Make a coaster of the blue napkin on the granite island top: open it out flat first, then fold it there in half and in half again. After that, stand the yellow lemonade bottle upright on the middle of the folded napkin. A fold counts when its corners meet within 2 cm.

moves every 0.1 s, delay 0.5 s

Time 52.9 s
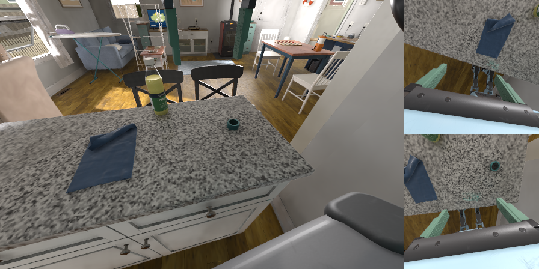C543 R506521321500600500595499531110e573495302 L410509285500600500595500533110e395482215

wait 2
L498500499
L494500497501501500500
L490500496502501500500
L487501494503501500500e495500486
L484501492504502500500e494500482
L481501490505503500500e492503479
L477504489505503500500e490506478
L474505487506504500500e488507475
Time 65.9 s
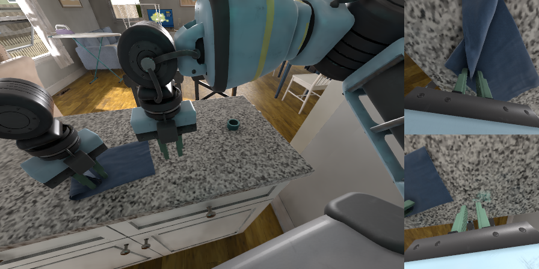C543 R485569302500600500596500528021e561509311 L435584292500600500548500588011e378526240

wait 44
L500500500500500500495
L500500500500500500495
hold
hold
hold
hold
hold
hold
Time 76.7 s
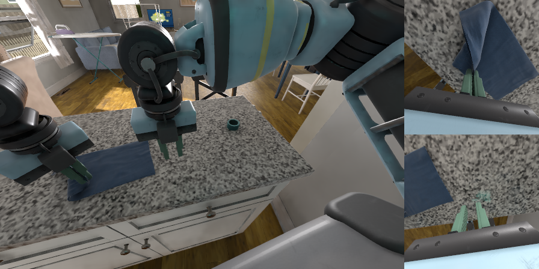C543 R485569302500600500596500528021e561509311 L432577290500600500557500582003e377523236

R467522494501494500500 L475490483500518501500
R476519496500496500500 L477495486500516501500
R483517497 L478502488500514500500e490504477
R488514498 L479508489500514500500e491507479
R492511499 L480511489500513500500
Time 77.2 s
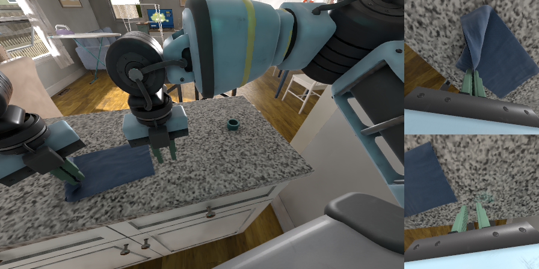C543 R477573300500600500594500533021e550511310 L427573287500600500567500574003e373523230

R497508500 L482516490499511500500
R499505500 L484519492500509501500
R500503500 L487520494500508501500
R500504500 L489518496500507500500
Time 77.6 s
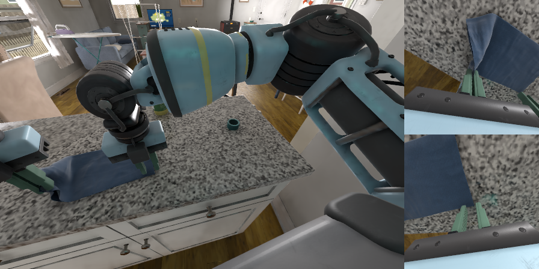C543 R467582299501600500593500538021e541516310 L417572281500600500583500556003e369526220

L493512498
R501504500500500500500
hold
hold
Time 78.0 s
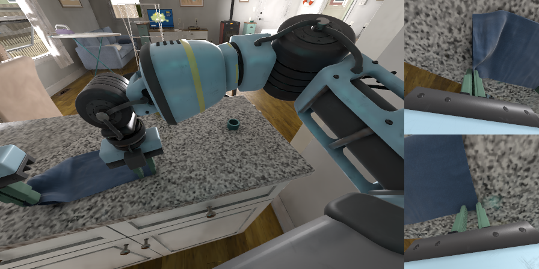C543 R465584299500600500593500538021e540517310 L409580277500600500591500541003e366531213

L497502499500500501509
L495503498500500501514
L494502498
L494501498500500500505
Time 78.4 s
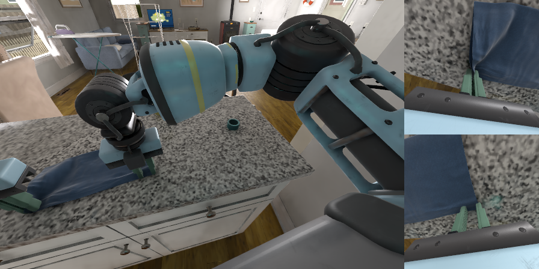C543 R465584299500600500593500538021e540517310 L408583276501600500593499537003e365533212

R501503500 L494501498
L494501498
L494501498
L494502498
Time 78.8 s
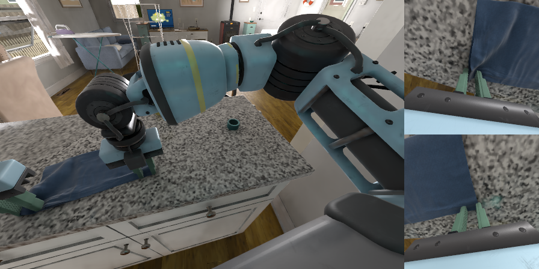C543 R465584299500600500593500538021e540517310 L406584276500600500593500537017e365533210

L495502498
R501502500 L496501499
R500495500 L499493500
R499487500 L502484501
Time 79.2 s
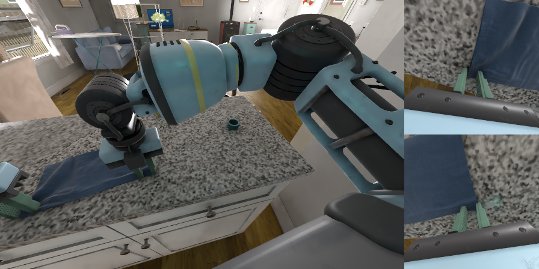C543 R465584299500600500593500538021e540517310 L403584274500600501593500537022e364534208

R498481498 L509480502e503487507
R497481497 L514482503e504487511
R497484498 L515487504
R497488498 L513491503
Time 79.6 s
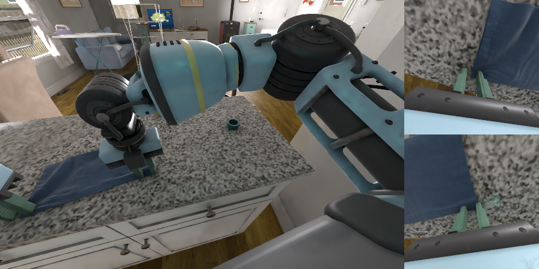C543 R465583299500600500593500538021e540517310 L402583274500600500593500537022e364534207

R498493499 L508494502
R499498499
L501500500
hold
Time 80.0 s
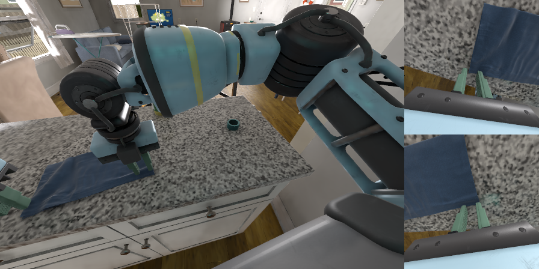C543 R464576298500600500593500538021e539514308 L407576275500600500593500537022e365530211

R500501500 L500502500
R501508501 L499509499
R502516502 L498516498500499500500
R503520503500499500500e501506503 L498519498
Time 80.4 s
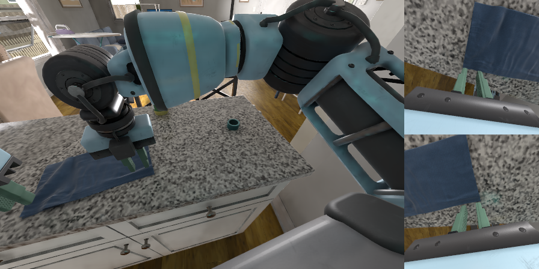C543 R464574298500600500593500538021e539513308 L409574276500600500593500537022e366529212

R503518503 L498518498500499500500
R502513501 L499513499
R500509500 L500509499
R500506500 L500506500
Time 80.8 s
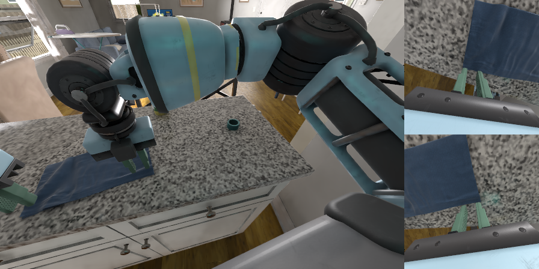C543 R464579298500600500593500538021e539515309 L409579275500600500593500538022e366531212

R500504500 L500504500
R500503500 L500503500
hold
hold
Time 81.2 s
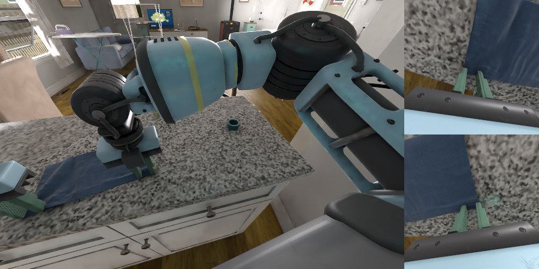C543 R465584298500600500592500539021e539517310 L408584275500600500592500539022e365533211

R499503500500500500494 L501503501499500500493
R498502499500500500490 L502503501499500500490
R496502499 L503503502
R496502498500499500496 L503503502500500499495
R496502498 L504503502
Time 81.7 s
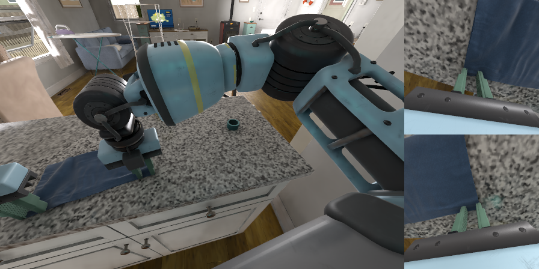C543 R464584299500600500592500539021e539517310 L408585275500600501592500539022e365533211

R496502498499500499495 L504503501500500500495
L503503501
R498502499500500500500 L502503501
hold
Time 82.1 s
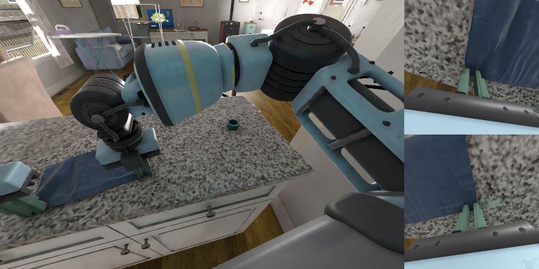C543 R463584298500600501592500539005e538517309 L409584275500600500592500539005e365533212

R499501500 L501502501
R498495502 L500496502
R498488504 L499489504
R498482505 L498482506
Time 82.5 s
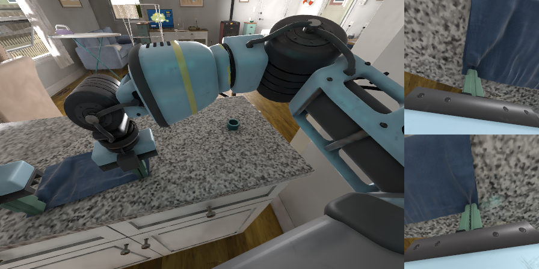C543 R462584298500600500592500539002e537517309 L410584276500600500592500539000e365533213

R498481505 L498481505
R498488503 L499488503
R499496501 L499496501
hold
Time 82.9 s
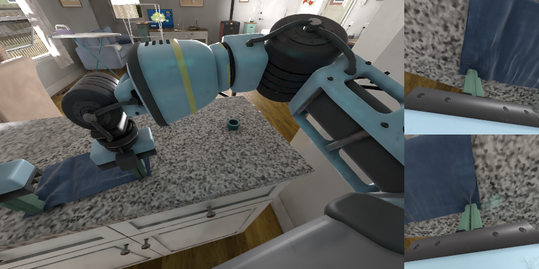C543 R462581299500600500592500539002e537517308 L410581277500600500592500538000e366532214

hold
L499504498500500500512e500497497
L498508496500500500524e499500495
L497510495
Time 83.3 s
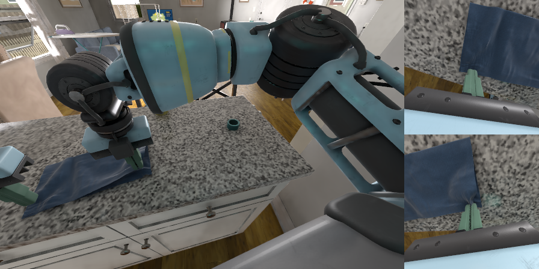C543 R461577300500600500592500539002e537515308 L410577278500600500592500538000e366530215

L497511496
L498512498
L500511500
L500509500
L500506500500500500495
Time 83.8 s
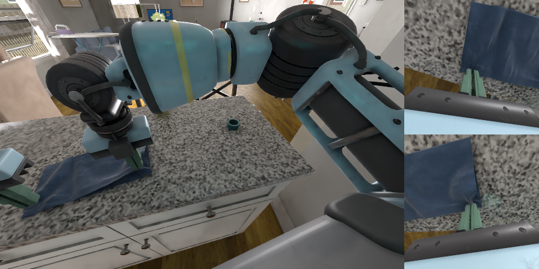C543 R461577300500600500592500539002e537515308 L409580277500600500592500539024e366531213

L500503500
L501503501500500500490
L502503501
L503503501500500500495
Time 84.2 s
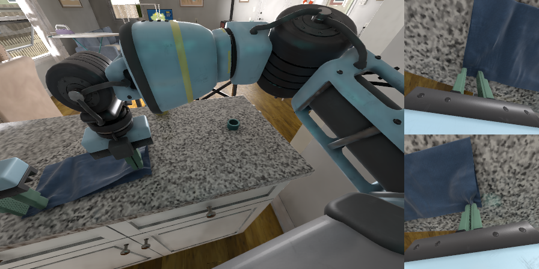C543 R461577300500600500592500539002e537515308 L409584276500600500592500538024e365533213

L504503502
L504503502499500500497
L504503502
L503503501500500500495
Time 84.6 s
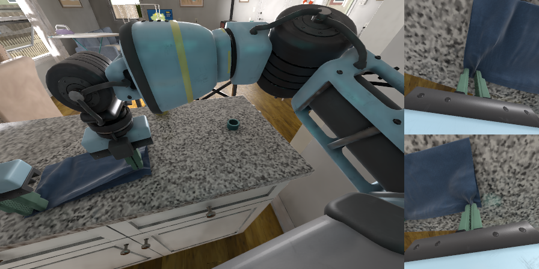C543 R461577300500600500592500539002e537515308 L409584276500600500592500538014e365533213

L502503501
L502503501
hold
hold
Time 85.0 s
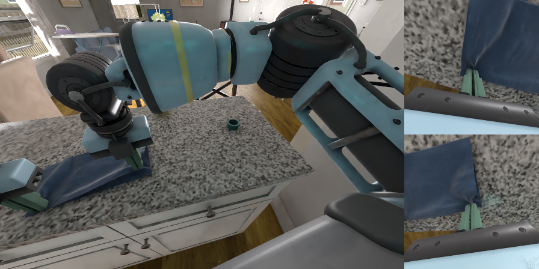C543 R461577300500600500592500539002e537515308 L410584277500600500592500538002e366532215

L500497502
L499489503
L498482505
L499480504
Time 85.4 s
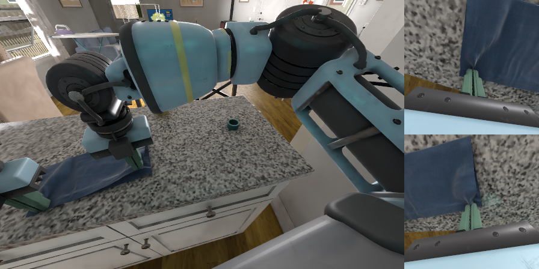C543 R461577300500600500592500539002e537515308 L411584277500600500592500538002e366532215

L499488502
L500496501
L500500500
hold
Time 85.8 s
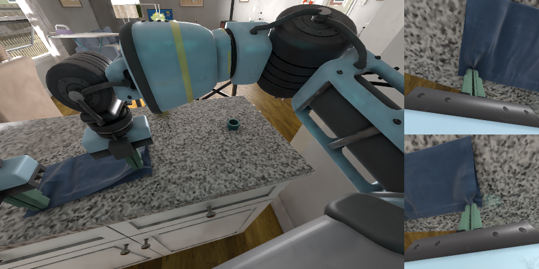C543 R461577300500600500592500539002e537515308 L411581278500600500592500539002e366531216

hold
R496489509505496503500 L495489510501501500500e502493503
R491477519510492506500 L490477520503502501500e505489509
R488468525512490507500 L487469527504502501500e507487513
